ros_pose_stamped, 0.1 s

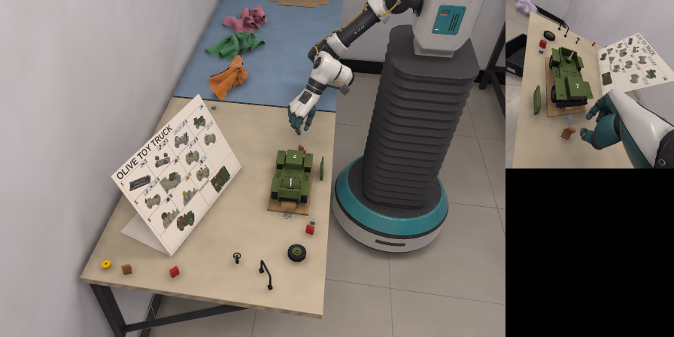R 454 -457 895, 0 -1 -100, 78 -62 0, 9, tips 15 30 124, 16 63 125, 6 44 74, -10 40 66, -21 39 60. Base. Camera 1658 -400 1877, -70 -14 -70, -18 98 -1
pose: {position: {x: 0.4537, y: -0.4571, z: 0.8951}, orientation: {x: 0.900, y: 0.435, z: -0.001, w: 0.002}}
gripper: {position: 0.0086}
thumb: {thumb_x: 0.0154, thumb_y: 0.0296, thumb_z: 0.1241}
index: {index_x: 0.0157, index_y: 0.0628, index_z: 0.1251}
middle: {middle_x: 0.0062, middle_y: 0.0436, middle_z: 0.0744}
ring: {ring_x: -0.0097, ring_y: 0.0405, ring_z: 0.0661}
little: {little_x: -0.0215, little_y: 0.0392, little_z: 0.0597}
base: {forward: 0.0000, left: 0.0000, turn_left: 0.000}

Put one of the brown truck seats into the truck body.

pose: {position: {x: 0.4485, y: -0.4581, z: 0.8626}, orientation: {x: 0.891, y: 0.454, z: 0.000, w: -0.001}}
gripper: {position: 0.0111}
thumb: {thumb_x: 0.0146, thumb_y: 0.0281, thumb_z: 0.1246}
index: {index_x: 0.0153, index_y: 0.0650, index_z: 0.1255}
middle: {middle_x: 0.0061, middle_y: 0.0436, middle_z: 0.0747}
ring: {ring_x: -0.0097, ring_y: 0.0406, ring_z: 0.0666}
little: {little_x: -0.0213, little_y: 0.0393, little_z: 0.0601}
base: {forward: 0.0001, left: 0.0000, turn_left: 0.000}
